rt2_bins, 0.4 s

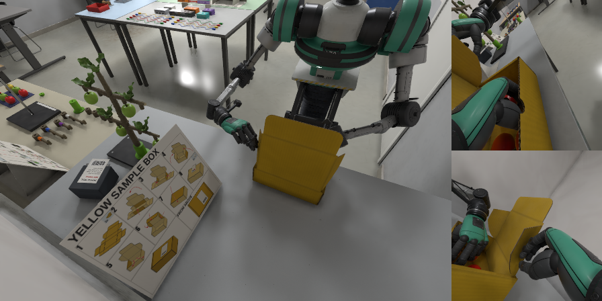R 556 -154 926, 33 68 -65, 29 59 76, 4, tips 15 37 125, 23 53 124, 6 57 126, -10 40 66, -22 39 60. L 468 -30 799, 3 -12 -99, -17 98 -12, 5, tips 15 -36 124, 24 -57 125, 6 -56 125, -10 -40 66, -22 -39 60. Base. Camera 1045 15 1497, -57 -33 -75, -44 90 -6

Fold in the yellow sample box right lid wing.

0 125 153 128 128 126 81 237 128 128 128 128 130 129 128 128 128 128 128 128 128 128 128 128 128 128 128 128 128 212 128 128 128 128 128 128 128 128 128 128 128 128 128 128 128 128 128 128
